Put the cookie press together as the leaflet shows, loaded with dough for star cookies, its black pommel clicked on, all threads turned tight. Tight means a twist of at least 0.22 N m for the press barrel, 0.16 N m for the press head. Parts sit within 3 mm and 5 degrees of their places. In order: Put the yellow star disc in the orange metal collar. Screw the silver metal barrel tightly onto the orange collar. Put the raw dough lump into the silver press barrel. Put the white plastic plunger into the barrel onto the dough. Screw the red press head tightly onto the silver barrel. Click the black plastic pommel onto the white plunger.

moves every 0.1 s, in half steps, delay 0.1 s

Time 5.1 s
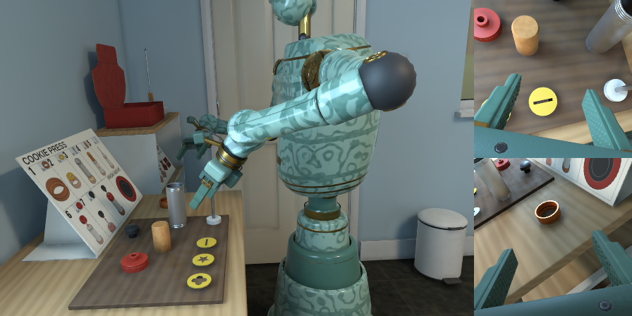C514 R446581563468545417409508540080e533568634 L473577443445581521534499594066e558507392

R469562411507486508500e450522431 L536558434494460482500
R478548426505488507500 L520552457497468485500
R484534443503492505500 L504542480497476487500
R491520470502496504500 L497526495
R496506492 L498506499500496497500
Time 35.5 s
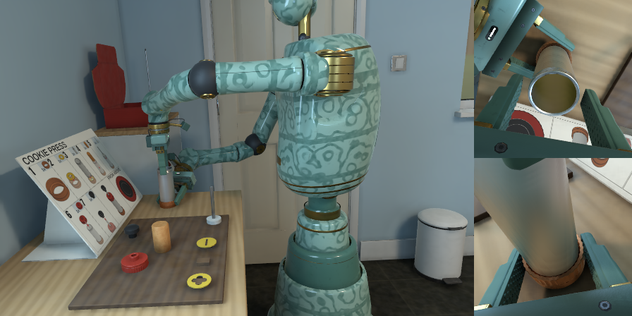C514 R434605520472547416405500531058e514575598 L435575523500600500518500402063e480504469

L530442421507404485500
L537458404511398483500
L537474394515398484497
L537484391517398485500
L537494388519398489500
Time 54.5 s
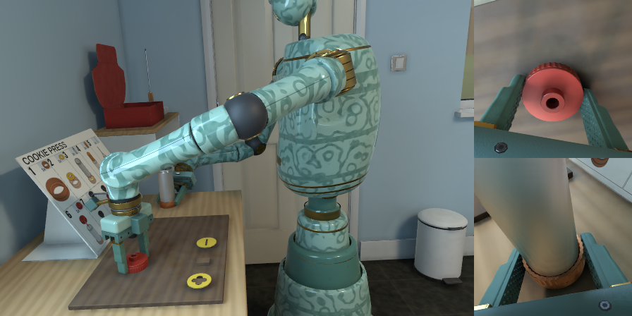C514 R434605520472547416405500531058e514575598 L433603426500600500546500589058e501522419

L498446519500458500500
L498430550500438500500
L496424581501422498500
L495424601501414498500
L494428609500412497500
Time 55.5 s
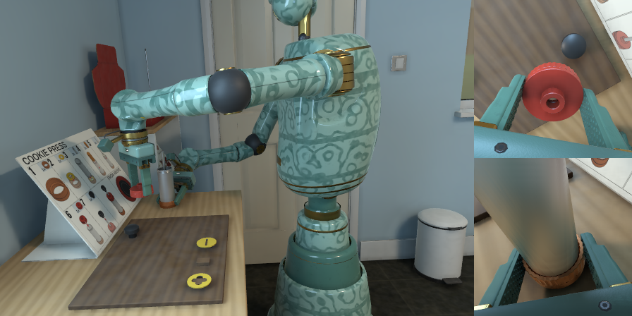C514 R434605520472547416405500531058e514575598 L431571466500600500427500569058e493509426

L492446617500412497500
L492450617500412500500
L491454619500412500500
L491460622500410500500
L491470622500412500500
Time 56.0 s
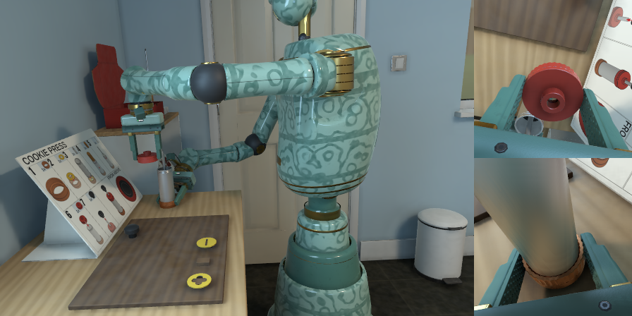C514 R434605520472547416405500531058e514575598 L430557498500600500400500493058e483505448

L492480615500418500500
L492490605500426500500
L494506575500440500500
L497516542502456501500
L499514514502476501500
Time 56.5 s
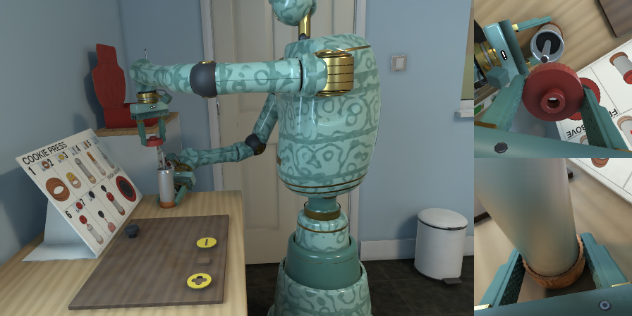C514 R434605520472547416405500531058e513575598 L428553525501600499427500432058e480505475

L500506503
hold
hold
hold
hold
hold
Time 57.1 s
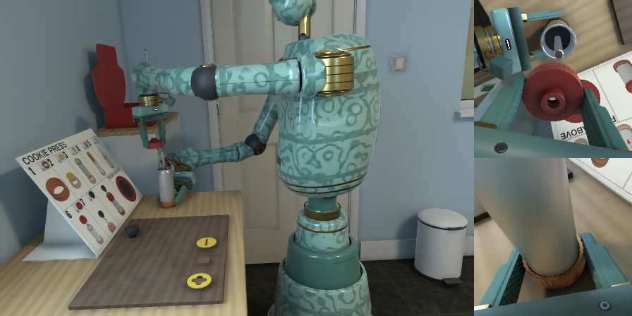C514 R434605520472547416405500531058e514575598 L428555528500600500438500422058e480506477

L501498498
hold
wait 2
L517502488
L533504478
L536504475
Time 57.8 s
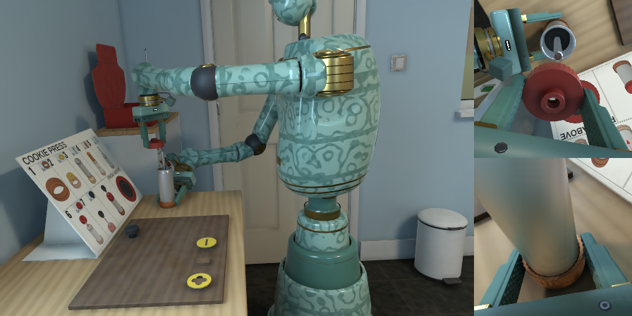C514 R434605520472547416405500531058e514575598 L428555528500600500438500422058e480506475

L531504481
L519506489
L508510496
L503520500
L502532501
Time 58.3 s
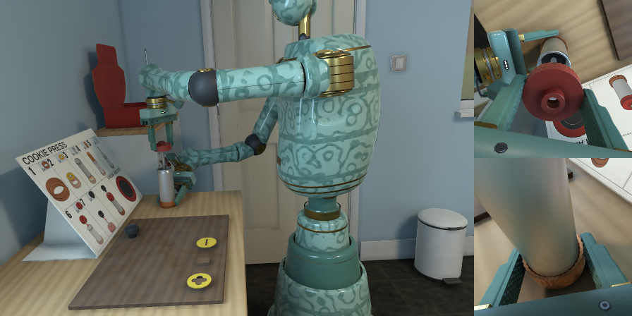C514 R434605520472547416405500531058e514575598 L435557523500600500438500422058e480509465

L500542500
L500548500
L501550498
L502546501
L500536500
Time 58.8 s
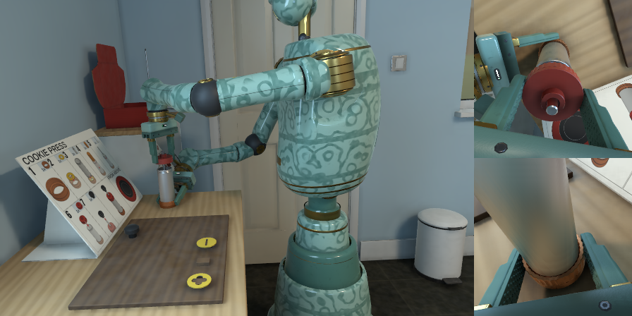C514 R434605520472547416405500531058e514575598 L435569523500600500438500422058e481516465

L501528498
L501514498
hold
hold
L503502500500530500500
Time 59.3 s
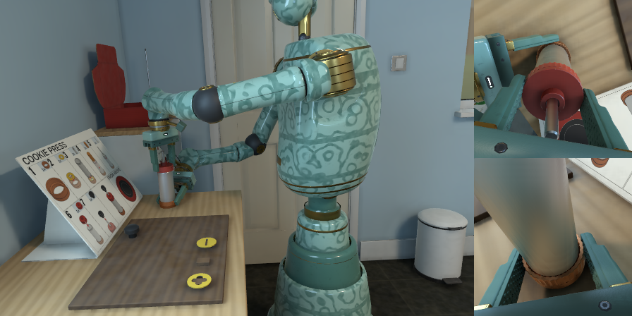C514 R434605520472547416405500531058e514575598 L435574523499600500438500422058e481519466

L503502500500564500500
L501502498500592500500
L500502500500608500500
L500502500500614500500
L502502501502616501500
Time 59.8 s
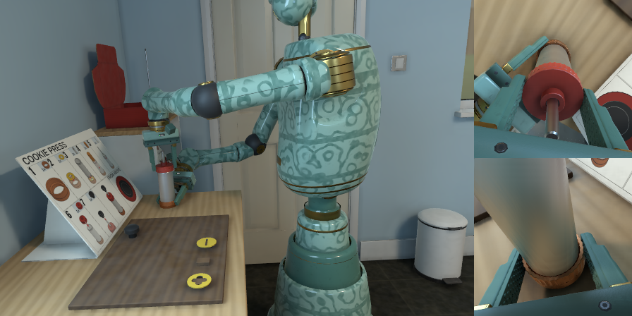C514 R434605520472547416405500531058e514575598 L435574523500600500404500473058e481516466

L502502501502616501500
L502502501502616501500
L502502501502618501500
L502502501502616501500
L502502501502618501500e499494502
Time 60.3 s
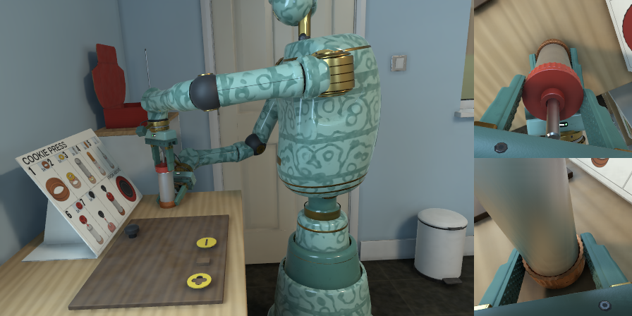C514 R434605520472547416405500531058e514575598 L435575523500600500431500572058e480512466

L502502501502618501500
L502502501503618503500
L502502501503616503500
L502502501503614503500
L502500501503616500500
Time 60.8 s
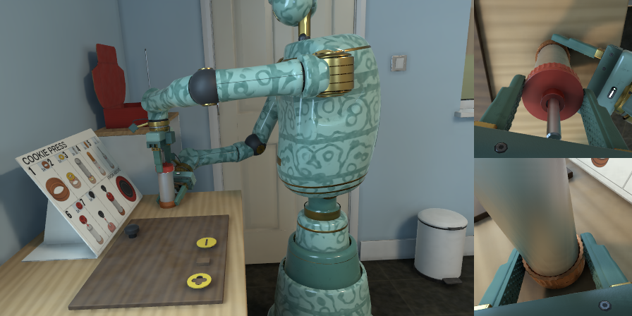C514 R434605520472547416405500531058e514575598 L434575523500600499532501595058e480508467

L503500503503618500500
L503500503503614500500
L503500503503614500500
L502500501502616501500
L502500501502616501500
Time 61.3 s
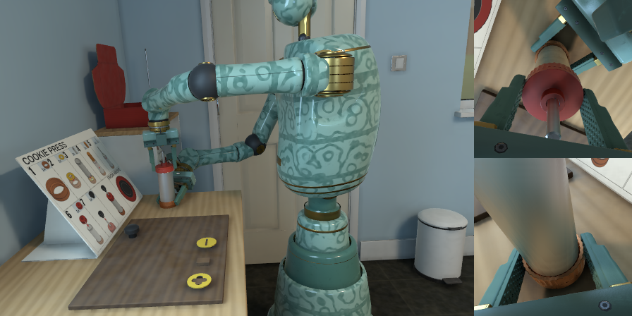C514 R434605520472547416405500531058e514575598 L435575523500600500599500516058e480505467

L502500501502616501500
L502500501502616501500
L502500501502614501500
L502500501502598501500
L502500501503578503500
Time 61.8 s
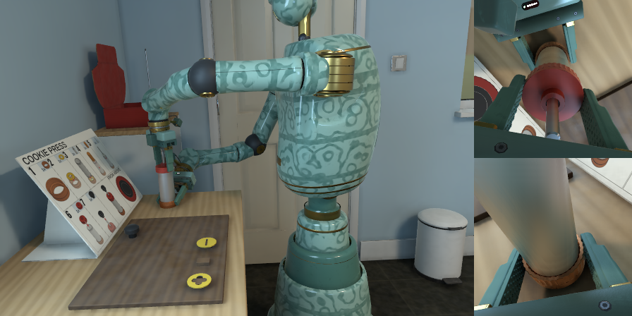C514 R434605520472547416405500531058e514575598 L435575523501600499560499420058e480503468

L502500501503546503500
hold
hold
hold
L499500502502500501514
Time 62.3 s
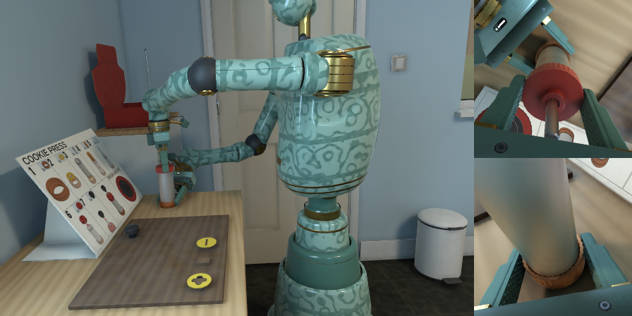C514 R434605520472547416405499531058e514575598 L435575523500600499527499404058e480502468

hold
L500500500
hold
L500498500500482500500
L500498500500452500500
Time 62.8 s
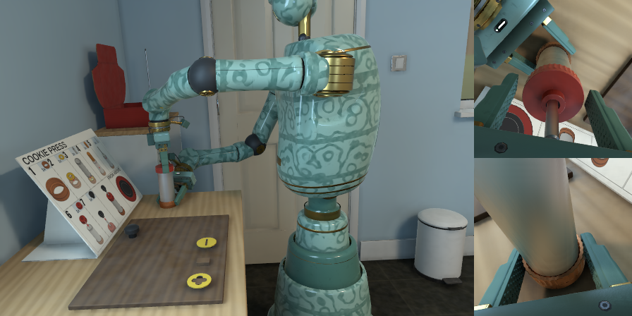C514 R434605520472547416405500531058e514575598 L435575523500600500528500404072e480502468

L500500500501424498500
L500500500500404497500
L500500500498396499500e500514500
L502500501498392499500
L501500498498390499500
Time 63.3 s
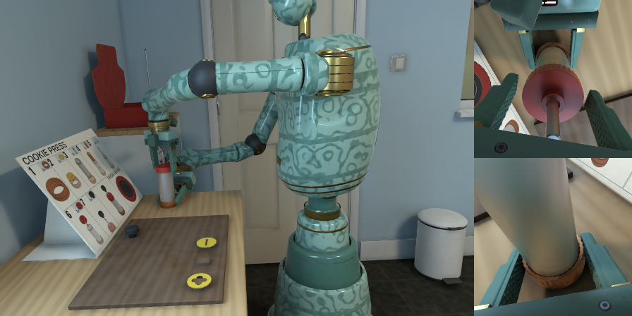C514 R434605520472547416405500531058e514575598 L435575524500600500589500453072e480504468

L500500500498390499500
L500498500498390499500
L500498500498390499500
L498500499498392499500
L500500500500392500500
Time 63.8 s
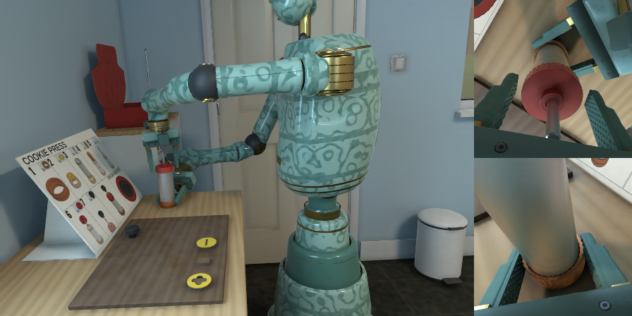C514 R434605520472547416405500531058e514575598 L435575523501600500585499552072e480506468

L501500498500392500500
L501500498498392499500
L501500498498392499500e500516497
L500500500498392499500
L501500498498390499500
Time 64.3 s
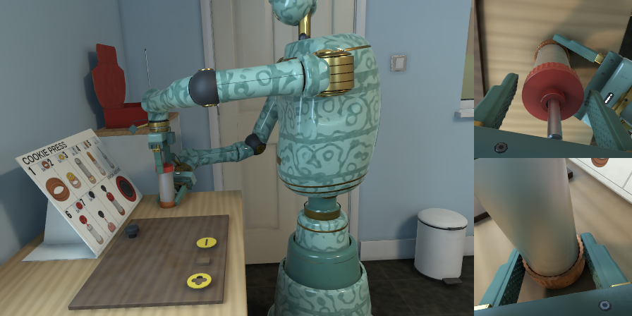C514 R434605520472547416405500531058e514575598 L435575523500600500500500600072e480509466

L501498498498392499500
L501500498498400499500
L500500500498412499500
L502500501498440499483
L502498501500472500500
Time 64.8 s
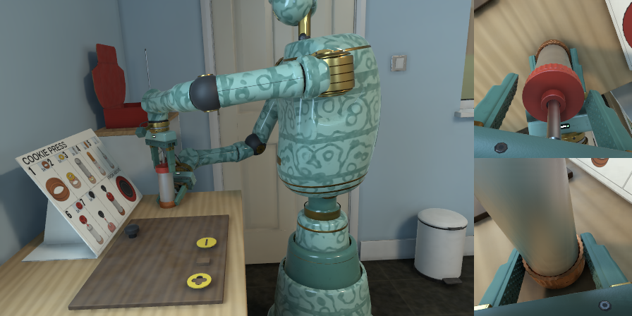C514 R434605520472547416405500531058e514575598 L435575523500600500425500566072e480512466

hold
L501498498500500500495
L501498498500518500500
L500498500500546500500
L502498501502574501500
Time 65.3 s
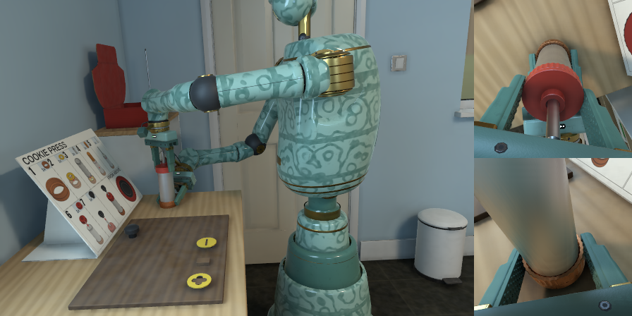C514 R434605520472547416405500531058e514575598 L435575523500600500423500564058e480513466

L502498501502596501500
L502498501502606501500
L502498501502608501500
L502498501503608503500
L502498501504608501500
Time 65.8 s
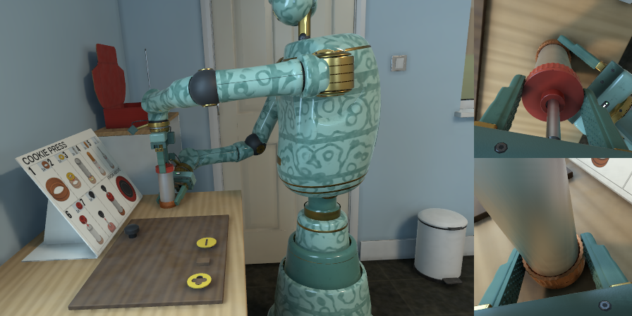C514 R434605520472547416405500531058e514575598 L435575523500600499504501600058e480509467

L502498501503610500500
L502498501503610500500
L503498503503610500500
L503498503503608500500
L503498503503608500500
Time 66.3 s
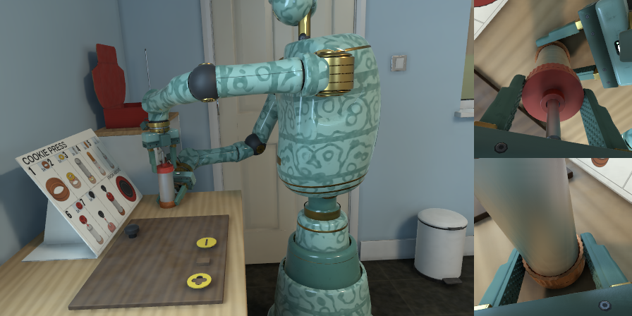C514 R434605520472547416405500531058e514575598 L434576523500600499583501556058e480506468

L502498501503610500500
L502498501502610501500
L502498501502608501500
L502498501502610501500
L502498501502610501500
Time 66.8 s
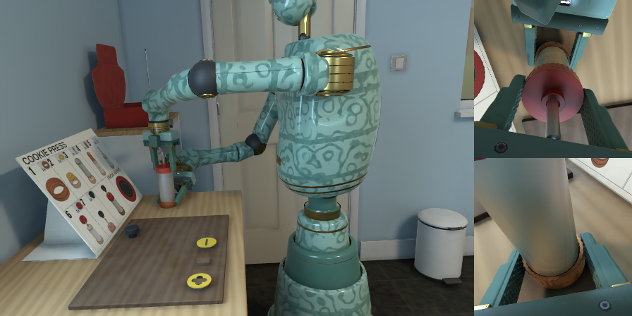C514 R434605520472547416405500531058e514575598 L435576523500600500591500459058e480504468

L502498501502602501500
L502498501503588503500
L502498501503560503500
L502498501502530501500
hold
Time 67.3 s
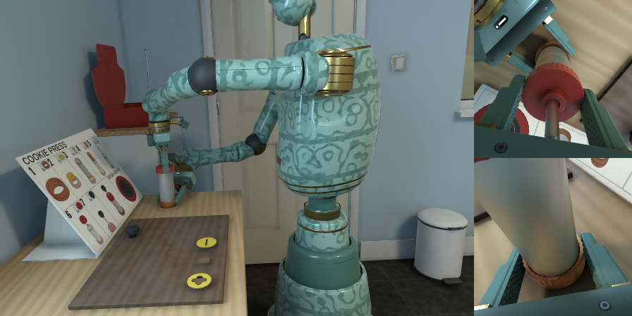C514 R434605520472547416405499531058e514575598 L435576523500600499528499404058e480502469

hold
L502498501503498500514
hold
L500498500
hold
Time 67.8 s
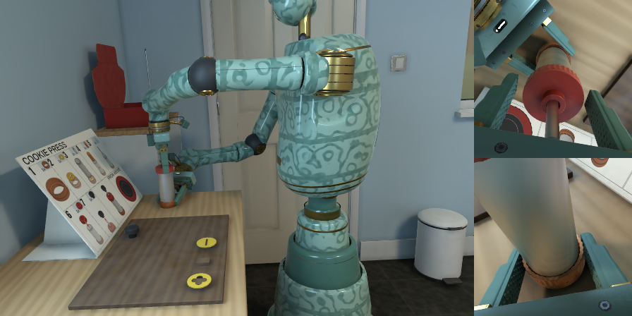C514 R434605520472547416405500531058e514575598 L435576523500600500527500404072e480502469

L500500500500494500500
L500500500500470500500e500510497
L500500500500440500500
L501500498498414499500
L500498500498398499500
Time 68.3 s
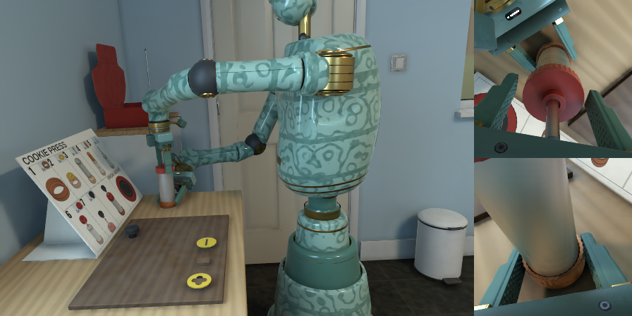C514 R434605520472547416405500531058e514575598 L435576523500600500548500412072e480504468

L500498500498392499500
L500500500498390499500
L500500500498390499500
L500500500500392500500
L500500500500392500500
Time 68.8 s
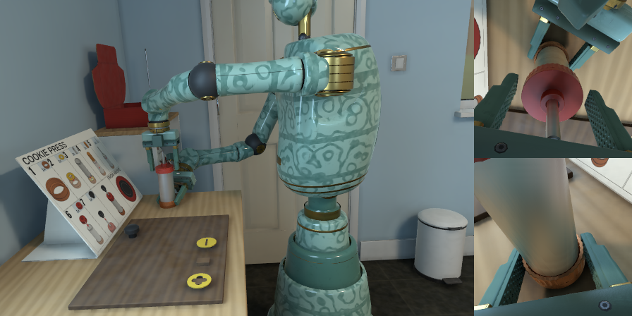C514 R434605520472547416405500531058e514575598 L435576524501600500600499493072e480505468

L501498498498390499500
L501498498498392499500e498514499
L501500498498392499500
L500500500498392499500
L500498500498392499500
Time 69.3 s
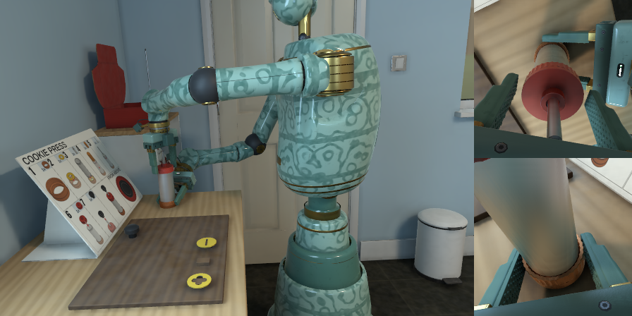C514 R434605520472547416405500531058e514575598 L435576523500600500549500587072e480508467

L501500498498392499500
L501500498498390499500
L501500498498392499500
L501500498498394499500
L501500498498406499500
